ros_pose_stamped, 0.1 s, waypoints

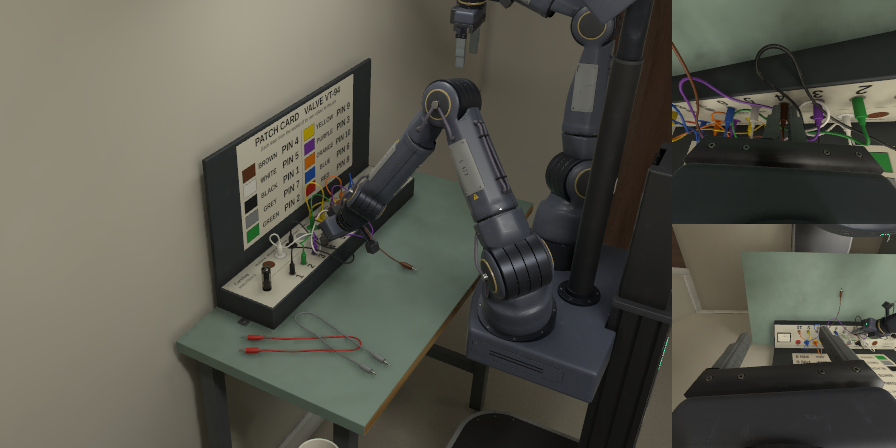R 393 -308 463, -1 0 -100, -10 100 0, 100. L 568 65 81, 61 -22 -76, 35 94 0, 10. Base. Camera -249 1397 1110, 43 -73 -53, -86 -51 0
right_pose: {position: {x: 0.3935, y: -0.3084, z: 0.4629}, orientation: {x: 0.048, y: -0.999, z: -0.002, w: 0.004}}
right_gripper: {position: 0.1000}
left_pose: {position: {x: 0.5681, y: 0.0653, z: 0.0811}, orientation: {x: 0.167, y: 0.924, z: -0.060, w: 0.339}}
left_gripper: {position: 0.0103}
base: {forward: 0.0000, left: 0.0000, turn_left: 0.000}

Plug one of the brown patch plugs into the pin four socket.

right_pose: {position: {x: 0.3924, y: -0.3084, z: 0.4634}, orientation: {x: 0.049, y: -0.999, z: -0.001, w: 0.003}}
left_pose: {position: {x: 0.5678, y: 0.0653, z: 0.0828}, orientation: {x: 0.164, y: 0.924, z: -0.064, w: 0.339}}
left_gripper: {position: 0.0243}
base: {forward: 0.0000, left: 0.0003, turn_left: 0.000}
